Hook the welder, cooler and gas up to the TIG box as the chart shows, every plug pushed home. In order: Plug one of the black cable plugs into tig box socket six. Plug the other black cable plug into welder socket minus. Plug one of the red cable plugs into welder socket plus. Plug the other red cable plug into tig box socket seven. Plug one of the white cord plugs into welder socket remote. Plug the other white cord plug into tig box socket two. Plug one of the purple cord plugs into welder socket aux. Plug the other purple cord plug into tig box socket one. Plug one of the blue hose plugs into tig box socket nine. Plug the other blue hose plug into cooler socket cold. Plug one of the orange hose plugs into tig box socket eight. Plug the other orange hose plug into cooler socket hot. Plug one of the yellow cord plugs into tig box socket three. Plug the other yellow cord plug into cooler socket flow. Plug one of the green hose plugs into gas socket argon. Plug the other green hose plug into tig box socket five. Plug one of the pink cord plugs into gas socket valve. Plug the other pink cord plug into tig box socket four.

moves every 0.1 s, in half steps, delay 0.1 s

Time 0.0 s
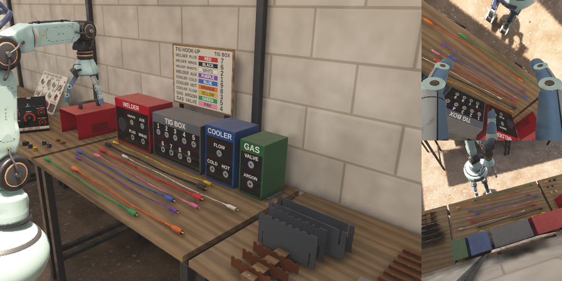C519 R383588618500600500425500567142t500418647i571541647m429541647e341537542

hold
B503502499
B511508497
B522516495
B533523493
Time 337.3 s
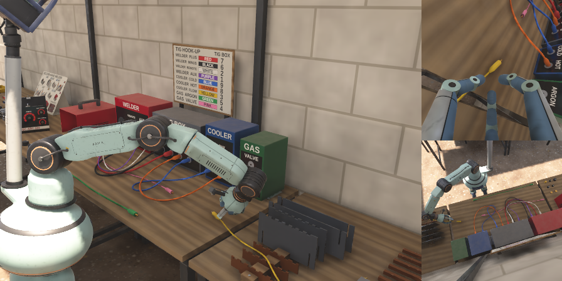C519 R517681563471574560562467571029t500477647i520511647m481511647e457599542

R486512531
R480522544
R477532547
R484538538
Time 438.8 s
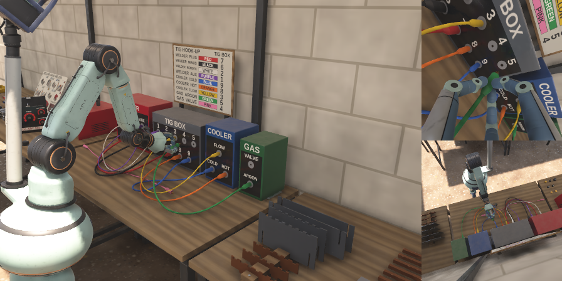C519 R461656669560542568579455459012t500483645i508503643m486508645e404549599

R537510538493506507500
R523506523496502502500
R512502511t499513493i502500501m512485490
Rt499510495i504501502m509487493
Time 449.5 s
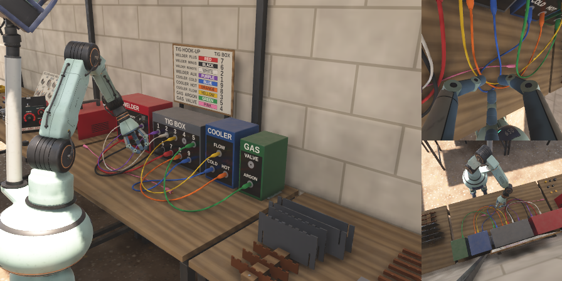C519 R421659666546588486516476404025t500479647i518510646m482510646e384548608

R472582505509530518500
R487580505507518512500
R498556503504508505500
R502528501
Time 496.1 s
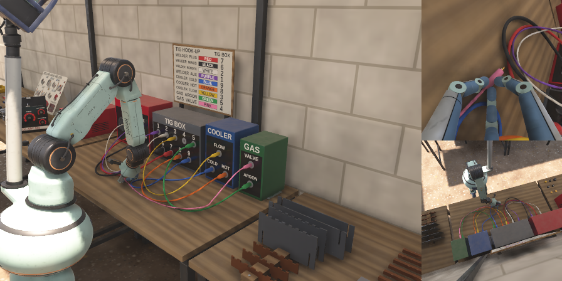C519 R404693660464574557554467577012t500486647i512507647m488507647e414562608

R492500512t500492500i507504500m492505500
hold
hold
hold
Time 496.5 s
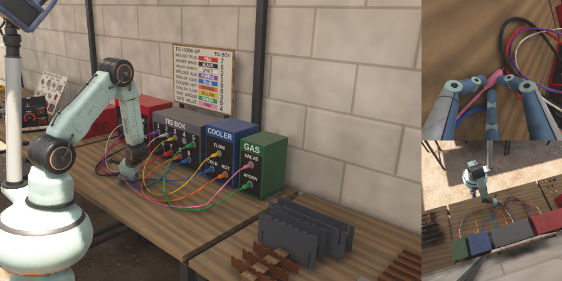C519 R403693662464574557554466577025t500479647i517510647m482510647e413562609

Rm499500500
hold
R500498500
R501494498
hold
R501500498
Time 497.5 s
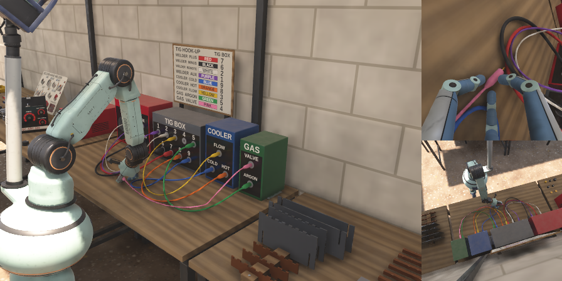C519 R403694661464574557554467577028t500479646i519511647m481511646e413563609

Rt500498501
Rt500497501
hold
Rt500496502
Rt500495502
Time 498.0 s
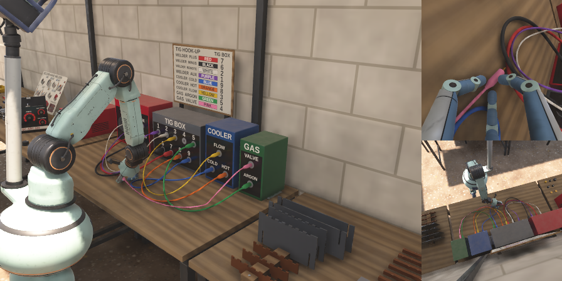C519 R403694661464574556554467578027t500480646i519511647m481512646e413563609

Rm498499501
hold
R501508503t500509502i490494500m509494501
R497510505t500501500i495497498m503497499
R495512507t500507497i489494495m509493495
R498510506t500511495i484491491m515490491
R499508504t500509497i487492494m512492494
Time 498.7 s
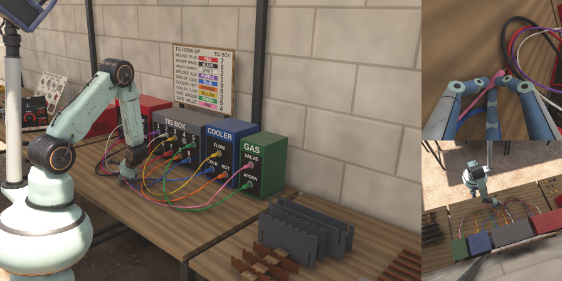C519 R402695662464574556554467578013t500486645i513507645m487508645e413563610

R499508502t500504500i492496498m506497499
Rm504497498
R498510503
R498504503m505496497
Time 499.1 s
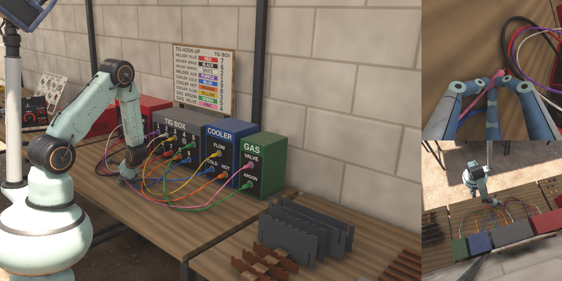C519 R403695662464574557554466577011t500488645i513507646m489507645e413563610

R499494502
R501478498
R505462493t500504498i497498499
R506450487t500505498i501500501m504496498
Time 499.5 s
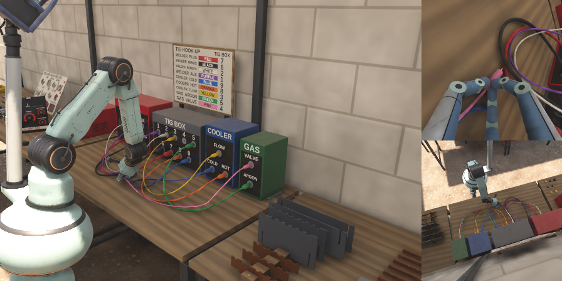C519 R403691661465574557554467578006t500487646i507504644m490507645e412561608

R507446486t500504498i498499499
R507458490i497499498m503498499
R502482497t500503499i495497497m504498498
Rt500496502i503502502m496502502
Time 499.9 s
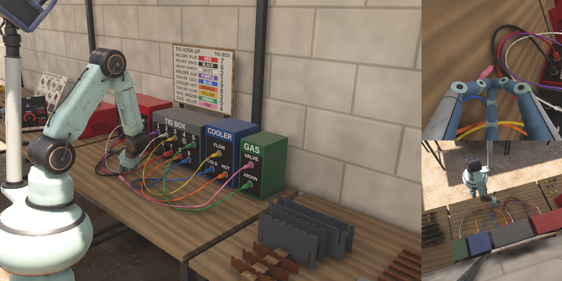C519 R404681659465575557554466577001t500491644i507503644m493504643e408553601

Rt500500501i499500500m500500501
Rt500504499i493497497m505497498
Rt500509495i488493492m511494493
Rt500499501i501501501m499501501
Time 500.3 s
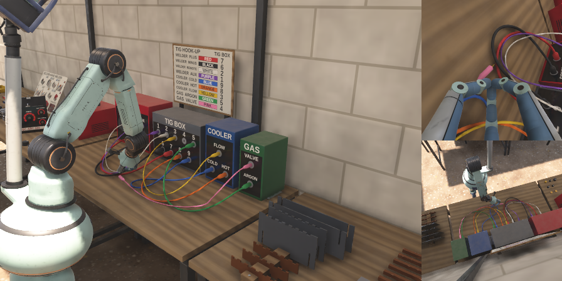C519 R404681659465575557554467577000t500491645i506503644m493503644e408552601

Rt500499501i500500501m500501501
Rt500497502i503502502m497502502
Rt500503498i496498498m504498498
Rt500500501i501501501m499501501
R499502502t500501500i499500500m501500500
R498508503500498500500t500496501i504502501m497502501
R494516505t500491500i508505501m492505501
R492524509500496500500t500489500i511506501m490506501
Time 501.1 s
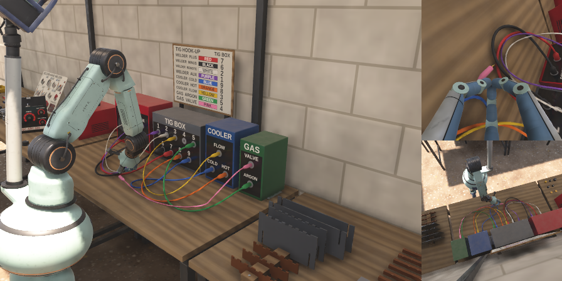C519 R404682659464575556553467578003t500490646i507504645m492505645e408553601

R493528510i509505501
R494532508500498500500
R495530507500498500500
R495528504
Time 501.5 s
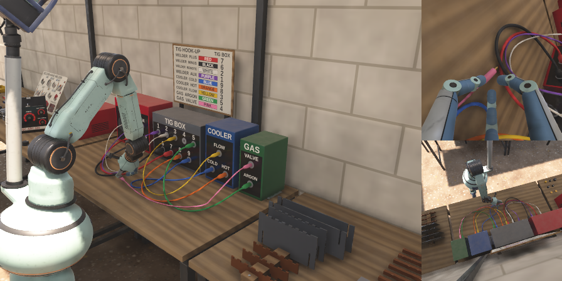C519 R402688661463575555552467579025t500479646i518510647m482510646e410558606

R498526503
R499520502t500500501
R500514500
Rt500499501
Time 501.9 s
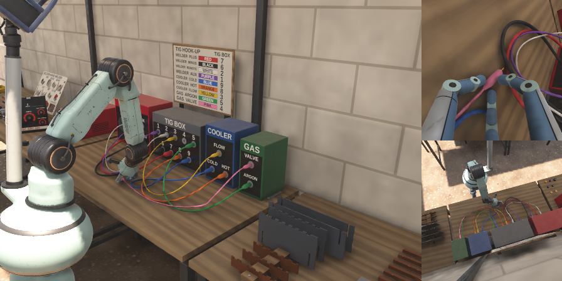C519 R402694662462574555551467579026t500480646i518511647m482510646e413563609

hold
Rt500497501
Rt500496502m498499501
hold
Rt500495502
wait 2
R500508500t500506501i492496500m506495500
R498512499t500501500i496498499m503498499
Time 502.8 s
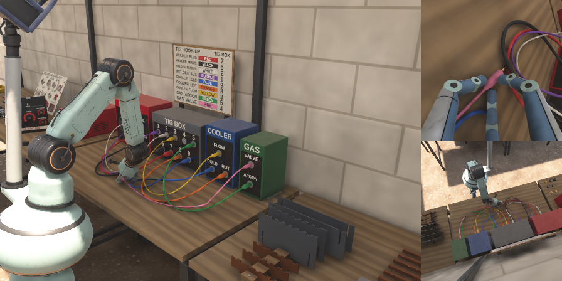C519 R402694662462574555551467579025t500480646i518511647m483511646e413563610

Rt500506498i490494496m509494496
R501510503t500510495i485491491m514491492
hold
Rt500504499i492495496m507495497
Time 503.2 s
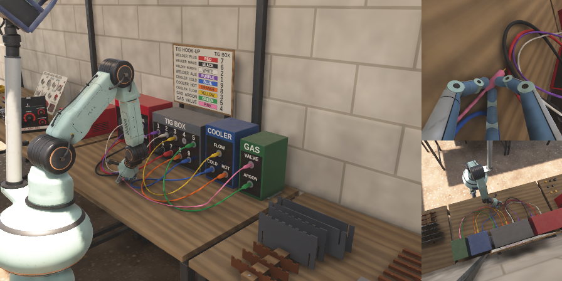C519 R401695662462574555551467579012t500487644i513507645m488507645e413563610

Rt500502500i494497498m503497499
hold
Rm504496498
R501510503
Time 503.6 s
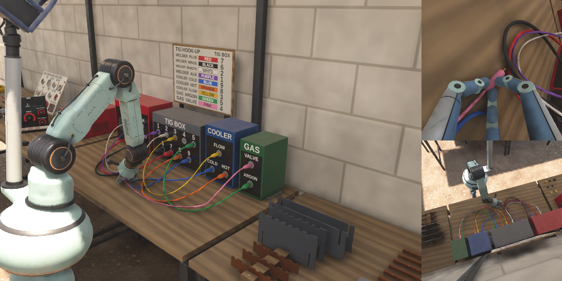C519 R401695661462574556551467579012t500487645i513508646m489508646e413563610

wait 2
R502498501
R504486498
R505468493m505496497
R506454487t500504498i499499499m505495497
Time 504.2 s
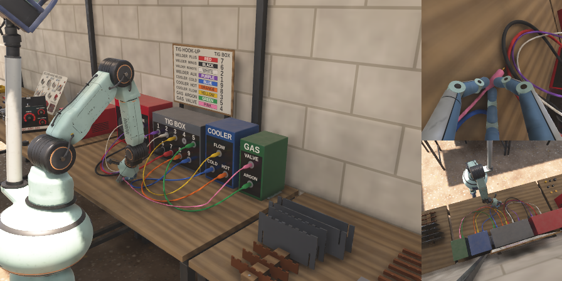C519 R402693661462574555551467579010t500486645i510506645m489508646e413562609

R507448486500498500500t500505498i500500501
R508450488
R503468495m504495497
Rt500506498i498499499m505493497
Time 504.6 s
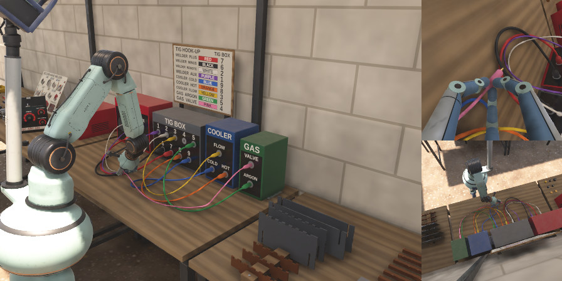C519 R403683659462574555551467580009t500487645i509505645m489508645e409554602

R500500500
hold
hold
hold
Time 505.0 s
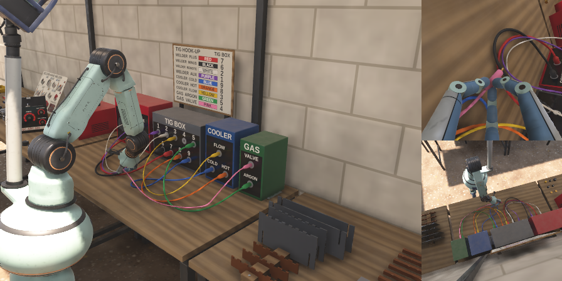C519 R403681659462574555550467580008t500487646i509505645m489507646e408553601

R508484503505508503500t500506497i500499500m505492496
R515464506513518506500
R523448509518528510500
R533438513524536511500i501500501
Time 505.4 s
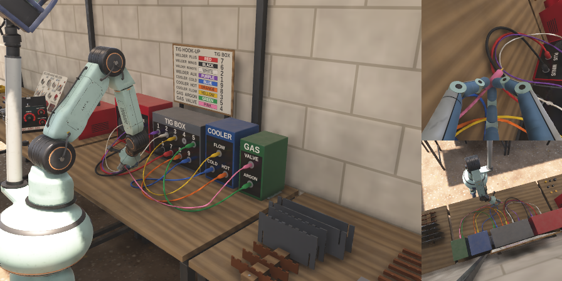C519 R406676660465570563559464572008t500487646i509505645m489507646e408551598

R540438515525540510500
R542442517522542507500m506492496
R545452519518544505500i500501500
R550460519516546501500t499507497
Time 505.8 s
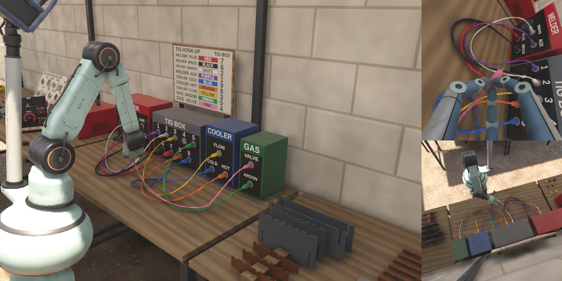C519 R415662663484555582580459544008t500487646i510505646m489507646e405546592

R551470521513546499500
R555476523508548498500t500506497i495498497m506493496
R558484525506548499500
R559488528501548498500i498499499m505492496
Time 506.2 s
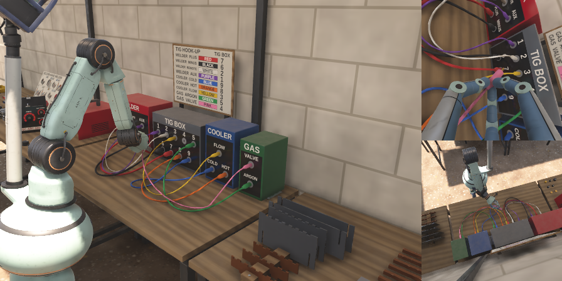C519 R428655668513548587589456510007t500487646i508505645m489507646e401543591

R561496532498550499500i501500500
R561502534494550501500
R563510538489548505500
R563514543484544509500
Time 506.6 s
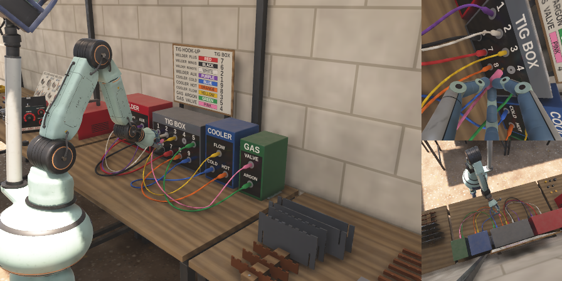C519 R442655675543550575588457478007t500487646i508505644m489507646e397544595

R561514546484536513500i497498499m506493496
R555516547485528514500
R541512540492516509500i499500500
R525506527497506505500
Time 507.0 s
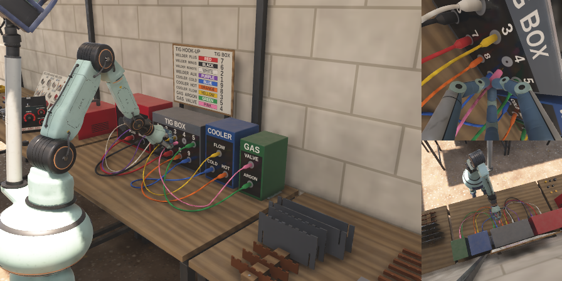C519 R455658684554562557584462462007t500487646i508504644m489507646e397548602

R514500512
hold
R500500500t500505497i501501500m504494496
hold
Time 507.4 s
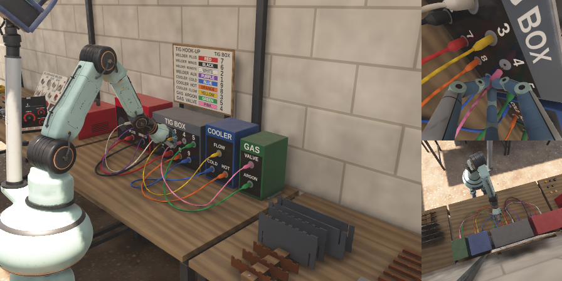C519 R457658687553563556584463461007t500487646i508505644m489507646e399550604

hold
Ri498499499m505494497
hold
hold
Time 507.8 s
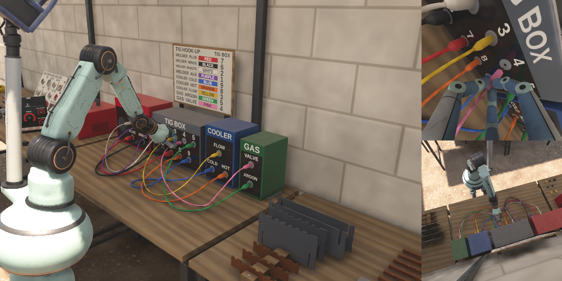C519 R457659687554563556584463461007t500487645i508505644m489507645e399550604

R501498506499502497500i500500501
R502498508501504496500i500500501m506493496
R503500509501504498500t500506497i500499500
R505500511501502503500i500500499
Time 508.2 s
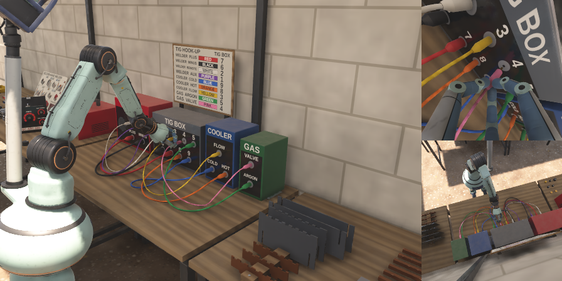C519 R457658688556562555583462460007t500487645i508505645m489507646e399551605

R507500507i499500499
R508502503
R508504503t500505498i501500501m505494497
R505504503
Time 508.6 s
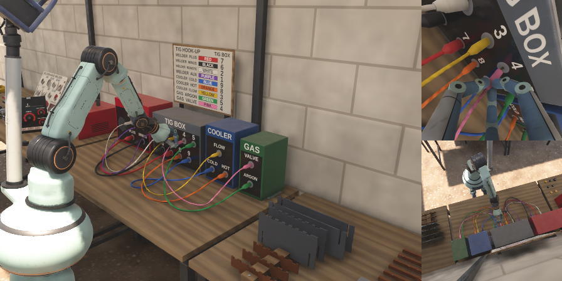C519 R459659689555563555583463459007t500488645i508505644m489507646e399551606

R503502502i499500500m506493496
hold
hold
Rt500506497
hold
